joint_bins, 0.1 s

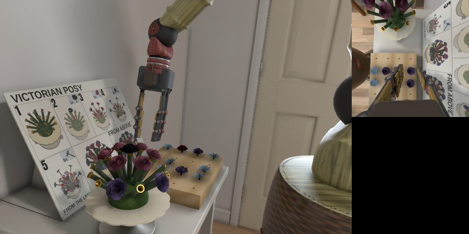R joints 18 4 32 99 19 47 -111, 531 -90 150, 6 23 -97, 98 -18 2, 43. Torso joints 132. Base. Camera 368 641 390, 11 -96 -25, -99 -14 7

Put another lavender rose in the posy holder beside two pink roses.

131 132 130 126 134 127 122 83 128 128 128 128
